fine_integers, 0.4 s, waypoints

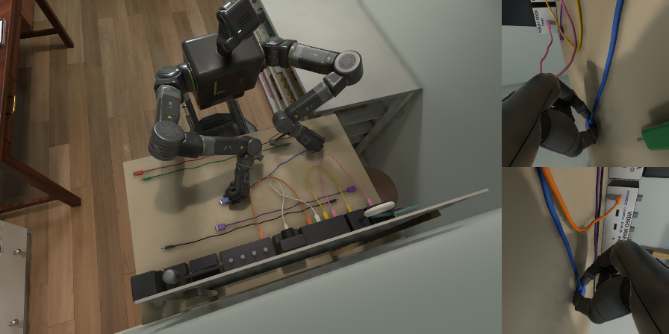R 544 -189 12, 4 -78 -63, 100 5 0, 6, tips 15 32 124, 15 62 125, 6 44 69, -10 40 61, -21 40 55. L 472 264 12, -9 77 -63, -99 -12 0, 6, tips 15 -32 124, 15 -62 126, 7 -44 68, -9 -40 60, -21 -40 54. Base. Camera 858 -300 997, -37 23 -90, 42 90 6
54442,-18863,1175,16405,17273,-7883,567,1489,3239,12375,1530,6230,12518,638,4381,6897,-963,4010,6115,-2075,4042,5482,47176,26409,1189,-18090,15934,8607,625,1492,-3160,12391,1531,-6151,12569,660,-4420,6834,-949,-4038,6043,-2053,-3980,5439,0,0,0

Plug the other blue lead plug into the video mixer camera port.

54467,-18869,2023,16407,17282,-7897,0,1587,3773,12225,1647,5614,12363,643,4389,6420,-963,4058,5759,-2104,4106,5225,47134,26464,2034,-18097,15942,8616,0,1511,-3735,12280,1641,-5569,12405,664,-4426,6440,-950,-4087,5769,-2090,-4075,5222,1,3,-2
